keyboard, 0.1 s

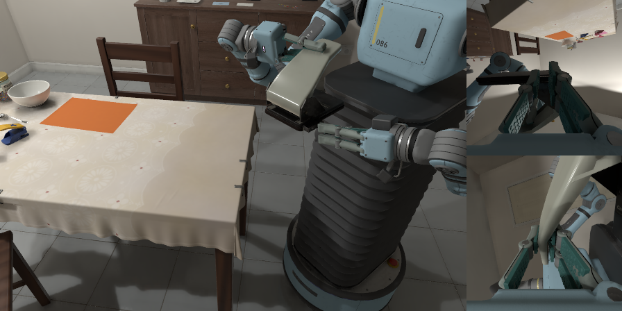R 184 263 693, 80 -6 -60, 22 96 20, 13. L 211 399 585, -68 29 67, -72 -9 -69, 14. Camera 666, 0 62 78, 100 -1 0

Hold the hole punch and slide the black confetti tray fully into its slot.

R> x13
